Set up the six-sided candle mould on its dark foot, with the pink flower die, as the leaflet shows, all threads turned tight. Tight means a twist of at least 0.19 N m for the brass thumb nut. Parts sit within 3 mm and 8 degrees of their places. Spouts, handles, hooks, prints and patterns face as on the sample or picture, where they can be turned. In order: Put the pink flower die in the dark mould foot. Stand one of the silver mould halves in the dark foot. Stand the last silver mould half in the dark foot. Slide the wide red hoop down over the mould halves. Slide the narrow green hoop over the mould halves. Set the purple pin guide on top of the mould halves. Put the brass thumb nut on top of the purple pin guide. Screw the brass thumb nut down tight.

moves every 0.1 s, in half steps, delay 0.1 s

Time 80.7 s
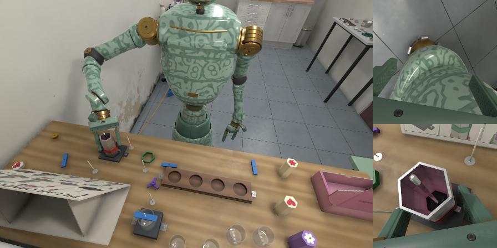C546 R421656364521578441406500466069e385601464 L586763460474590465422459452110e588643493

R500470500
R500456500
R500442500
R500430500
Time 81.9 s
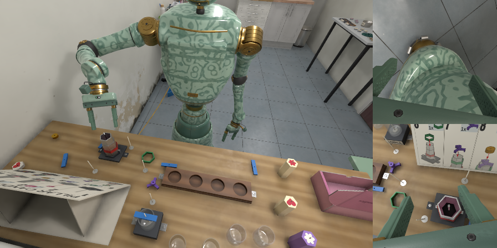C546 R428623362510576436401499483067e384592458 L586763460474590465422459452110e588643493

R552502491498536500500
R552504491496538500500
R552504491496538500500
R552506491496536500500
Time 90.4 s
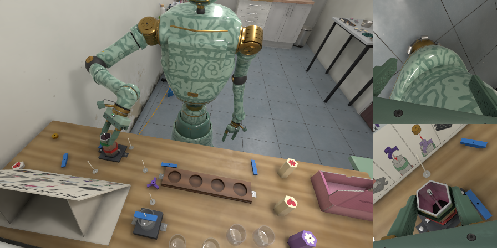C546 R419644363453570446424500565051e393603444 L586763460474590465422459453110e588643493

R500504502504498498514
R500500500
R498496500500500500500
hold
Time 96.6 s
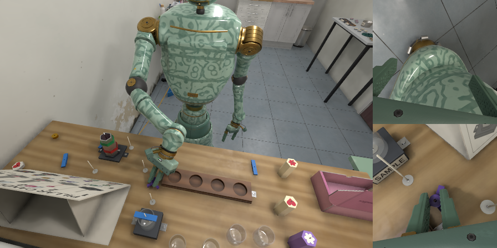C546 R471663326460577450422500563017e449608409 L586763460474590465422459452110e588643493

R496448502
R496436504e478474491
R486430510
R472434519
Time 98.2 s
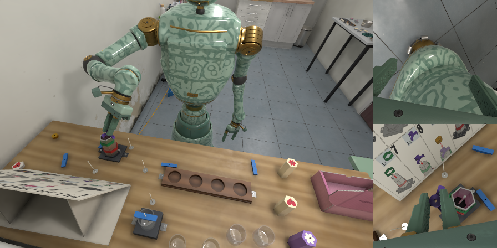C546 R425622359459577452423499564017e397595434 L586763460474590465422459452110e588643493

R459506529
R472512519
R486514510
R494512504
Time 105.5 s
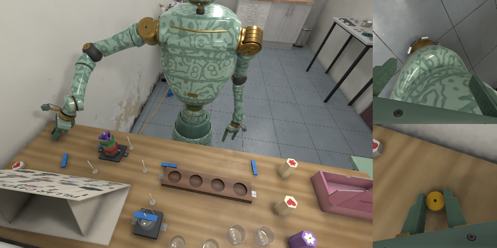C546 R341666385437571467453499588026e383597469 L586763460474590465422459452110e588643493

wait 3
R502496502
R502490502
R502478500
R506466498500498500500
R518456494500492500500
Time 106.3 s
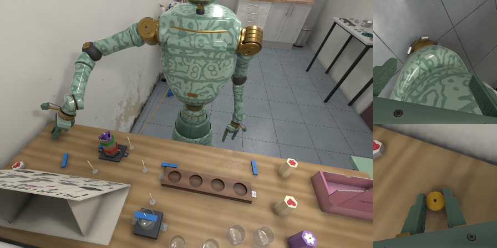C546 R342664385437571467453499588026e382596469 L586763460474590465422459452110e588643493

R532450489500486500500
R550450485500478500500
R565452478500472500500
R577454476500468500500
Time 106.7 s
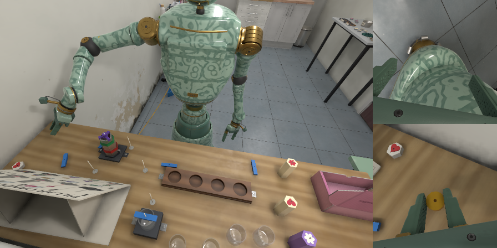C546 R349654383441571461444499583026e381591473 L586763460474590465422459452110e588643493

R583458474500464500500
R587460472500462498500
R587460472500462498500
R587460474498462500500
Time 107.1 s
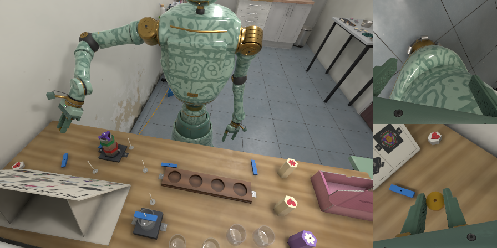C546 R366645378453571448425499566026e380587475 L586763460474590465422459452110e588643493

R589460474498462500500
R587460474500462500500
R587460474500462498500
R589460476500462498500e500494486
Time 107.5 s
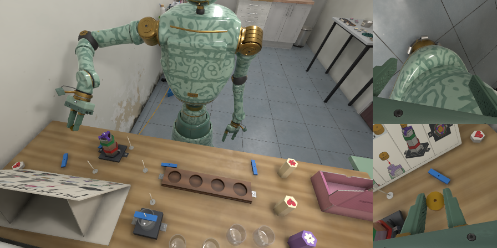C546 R385636372470571436409499542026e380586475 L586763460474590465422459452110e588643493

R589460476500462500500e501496478
R587460476500464500500
R585464478500464500500
R576474482500468500500
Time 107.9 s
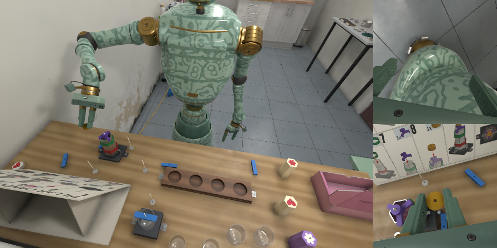C546 R405628367489571431401499515026e380586471 L586763460474590465422459452110e588643493

R564486484500472498500
R546498489500480498500
R530508493500488500500
R516514498500494500500
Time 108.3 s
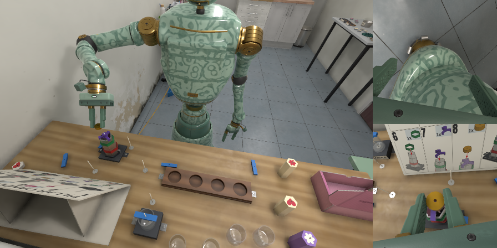C546 R419625363504571430400500494026e381588465 L586763460474590465422459452110e588643493

R504514500
hold
hold
hold
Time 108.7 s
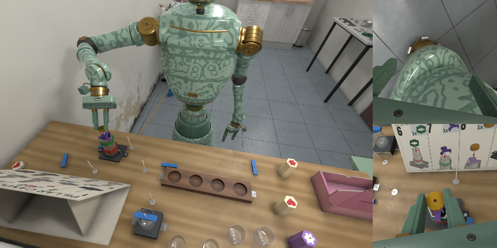C546 R420627363505571430400500492026e382589465 L586763460474590465422459452110e588643493

R502502500
R502504500
R500508500
R500510500498500500500
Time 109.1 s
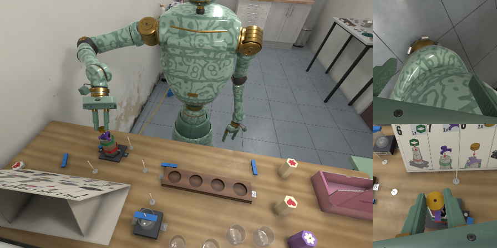C546 R420628363505571430400500492026e382589464 L586763460474590465422459452110e588643493

R502510500
R502510500
R500508500
R500508500
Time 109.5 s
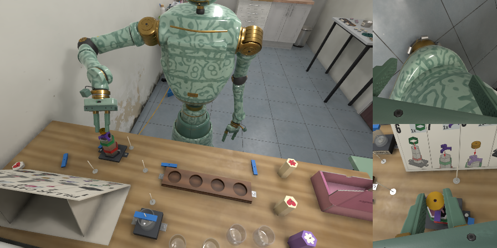C546 R421630363505571430400500492026e382590465 L586763460474590465422459452110e588643493

R500506502
R500504500
hold
hold
R500502500500504500500
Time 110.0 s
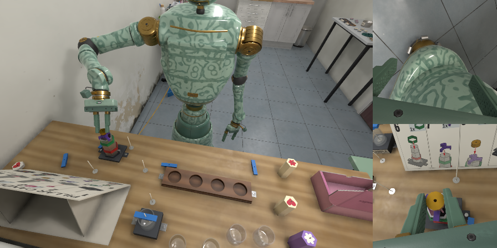C546 R420631363505571430400500492026e382590465 L586763460474590465422459452110e588643493

R500502500500510500500
R500504500500518500500
R500504500500524500500
R500504500500528500500
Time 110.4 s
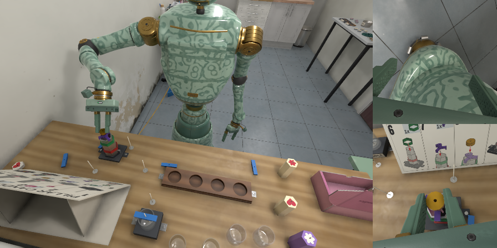C546 R420631363498571429400500502026e382591463 L586763460474590465422459452110e588643493

R500504500500530500500
R500504500500530500500
R500504502500530500500
R500504502500530500500
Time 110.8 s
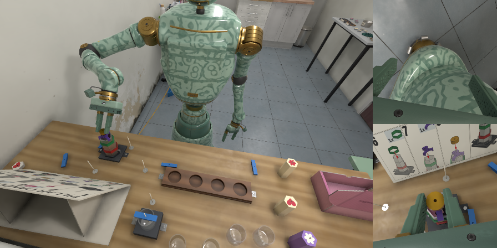C546 R420631363482571431403499524026e384594458 L586763460474590465422459452110e588643493

R500504502500528500500
R500504502500520500500
R500504502500514500512
hold
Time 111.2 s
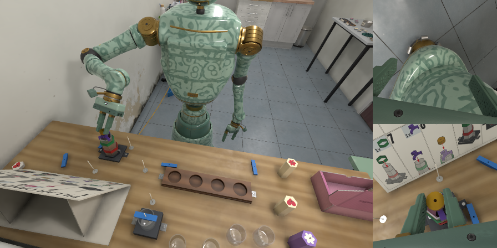C546 R419631363470571436409499541026e387597453 L586763460474590465422459452110e588643493

R502502502
hold
R500498500502500500500
R500498500506500498500
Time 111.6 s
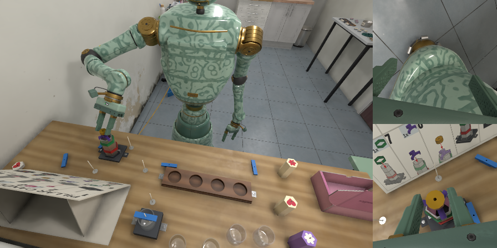C546 R420631363469571436410499543038e388598452 L586763460474590465422459452110e588643493

R500498500510500494500
R500500500518500490500
R500502502528500487500
R502500502532500485500
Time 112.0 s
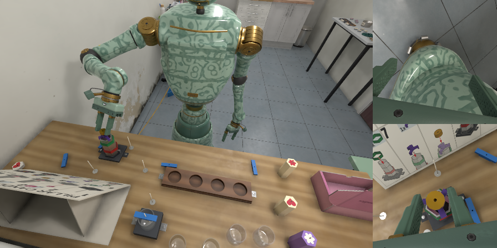C546 R420631363473579444410500543038e388597450 L586763460474590465422459452110e588643493

R504498502534500483500
R502500504534500483500
R502502504536500483500
R502502504536500483500
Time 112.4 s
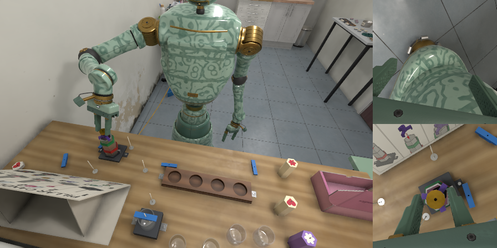C546 R420632364485594469409499543038e391593442 L586763460474590465422459452110e588643493

R502502504534502483500
R502504504532502485500
R502502504530500485500
R502502502524500487500
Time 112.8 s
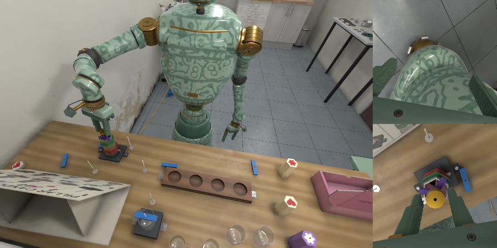C546 R420632365496600493410500543038e395590434 L586763460474590465422459452110e588643493

R502500502514500492500
R500498502506500498500
hold
hold
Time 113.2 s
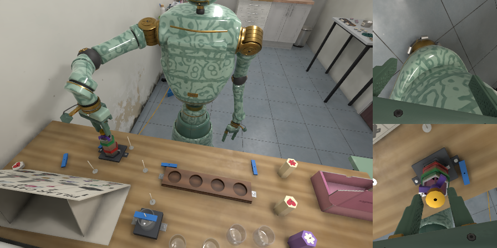C546 R420632365500600500410500543038e396589432 L586763460474590465422459452110e588643493

hold
R500500500500500500479
hold
hold
hold
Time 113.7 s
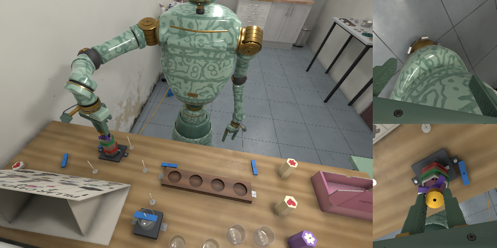C546 R420632365500600500410500543026e396589432 L586763460474590465422459452110e588643493

R502500500500512500500
R502500500500532500500
R502500500500558498500
R502500500500582500500
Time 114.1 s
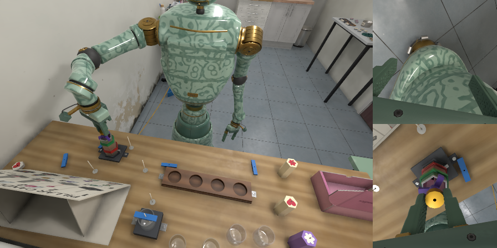C546 R420632365500600500422500563026e396587432 L586763460474590465422459452110e588643493

R502500500500598500500
R502500500500602498500
R502500500500602498500
R502500500500602500500
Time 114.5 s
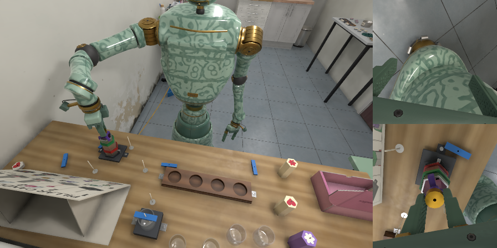C546 R420632365499600500485500599026e395583432 L586763460474590465422459452110e588643493

R502500500500604500500
R502500502500602498500
R502500502500604498500
R502500502500602500500
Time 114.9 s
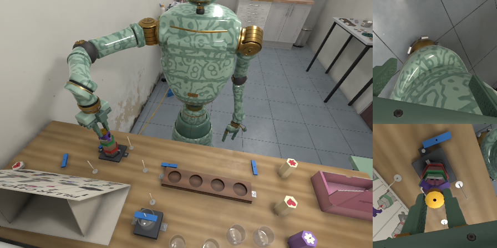C546 R420632365499600500551500586026e395581432 L586763460474590465422459452110e588643493

R502500502500602500500
R502500502500602498500
R502500502500604500500
R502500502500602500500
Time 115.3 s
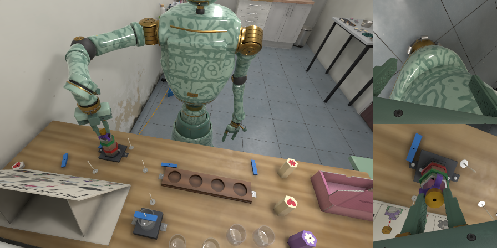C546 R420633365500600501596500527026e395577432 L586763460474590465422459452110e588643493

R504500502500604500500
R504500502500604500500
R504500502500600500500
R504500502500602500500
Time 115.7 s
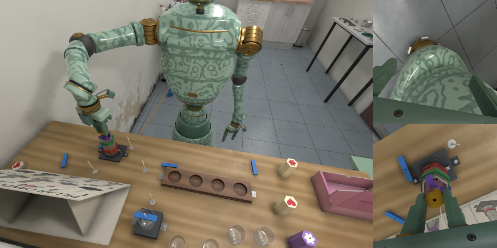C546 R420633365500600501588501452026e395574432 L586763460474590465422459452110e588643493

R504500502498604500500
R504500502500604500500e502476500
R504500502500602500500
R504500502500602500500
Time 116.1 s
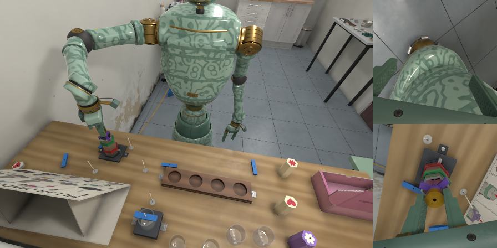C546 R420633365499600501529501404026e395569432 L586763460474590465422459452110e588643493

R504498500500592500500
R504498500498570500500
R504498500498544500500
R504498500500518500500
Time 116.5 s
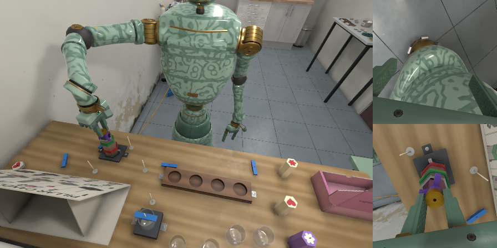C546 R420633365499600501469500405026e395566432 L586763460474590465422459452110e588643493

hold
hold
R506498500500500500512
hold
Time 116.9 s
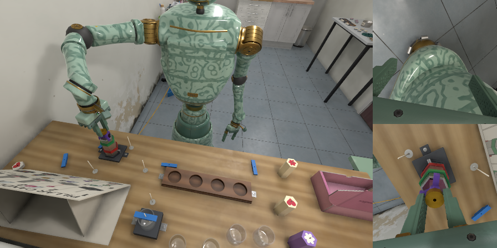C546 R420633365500600501464501407038e396565431 L586763460474590465422459452110e588643493

hold
hold
R498500500498494500500
R500500500498476500500
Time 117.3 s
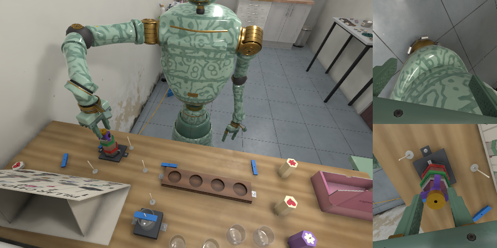C546 R421632365499600501465500406038e396565431 L586763460474590465422459452110e588643493

R500500500500454500500
R500500500500424500500
R500500502500402500500
R500498502500392500500
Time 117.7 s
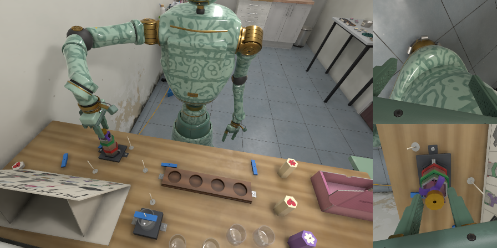C546 R421633365500600500518500402038e395568432 L586763460474590465422459452110e588643493

R498498500500392500500
R500500500500392500500
R500500500500392502500
R500500502500390502500
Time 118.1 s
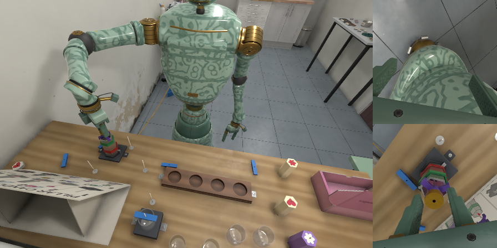C546 R420633365500600500578500438038e394572432 L586763460474590465422459452110e588643493

R500500502500390500500
R500500500500390500500
R500500500500392500500
R502500500500390502500
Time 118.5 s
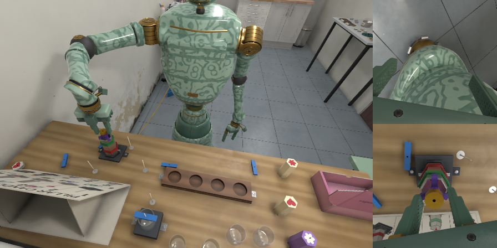C546 R420633365500600500597500525038e394577432 L586763460474590465422459452110e588643493

R500500500500390502500
R500498500500390500500
R500500502500390500500
R500500502500392500500
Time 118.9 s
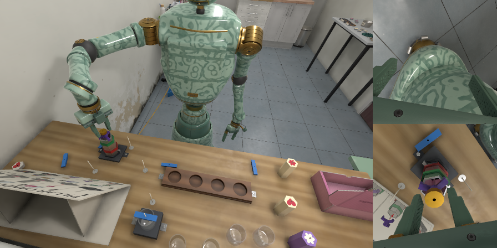C546 R420633365500600500547500588038e395581432 L586763460474590465422459452110e588643493

R500498500500390500500
R500498500500390500500
R500500500498392500500
R500500500498390500500
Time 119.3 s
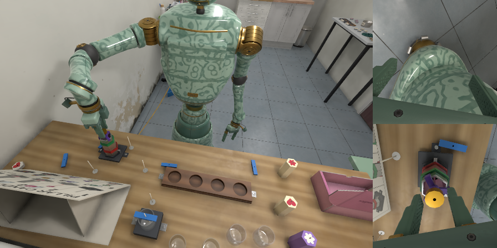C546 R420632365500600501477499597038e395584432 L586763460474590465422459452110e588643493

R500500502500392500500
R502500502500390500500
R502500500500390500500
R500500500498390502500
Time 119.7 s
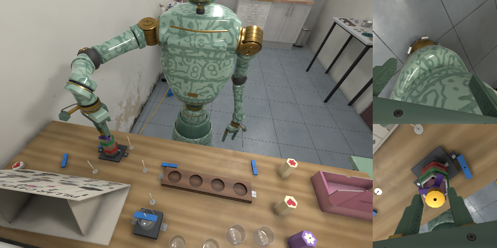C546 R421632365500600501409500541038e397589432 L586763460474590465422459452110e588643493

R500500500498390500500
R500498502500390500500
R500500502500394500500
R500500500500414500500
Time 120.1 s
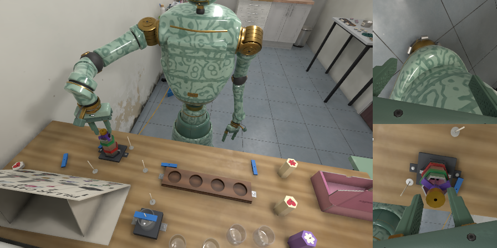C546 R420633365500600500408500461038e398593432 L586763460474590465422459452110e588643493

R500500500500438500500
R500500500500466500500
hold
hold
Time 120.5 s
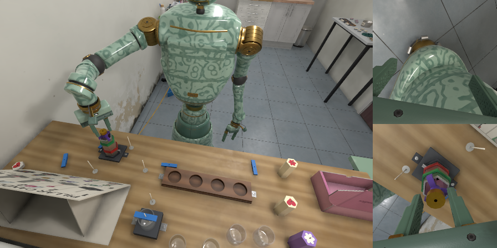C546 R420633365500600500423500436038e399595431 L586763460474590465422459452110e588643493

R500498502500498502500
R500496502500496502479
hold
hold
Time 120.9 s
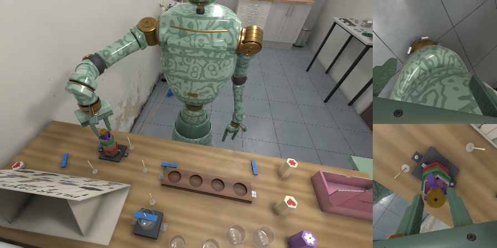C546 R420632365499600500424499435026e399595431 L586763460474590465422459452110e588643493

R502500502
R502500502500504500500
R502500502500524500500
R502500502500548498500
